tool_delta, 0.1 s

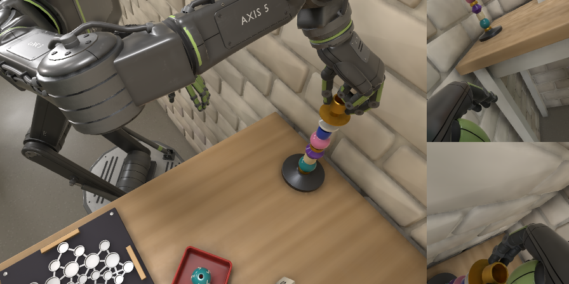R 225 390 354, 0 100 -1, 91 0 -41, 22, tips 15 29 124, 24 65 124, 7 66 125, -10 43 56, -22 42 51. L -80 690 618, 13 95 -30, -82 27 50, 96, tips 15 12 123, 21 -106 124, 4 -106 125, -13 -107 122, -28 -104 102. Base. Camera 1553, 1 83 56, 100 -1 0

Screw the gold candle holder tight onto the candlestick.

R499502499500500496486t501506498i499497499m500497499r500500500l500500500 L500499501 B500500500
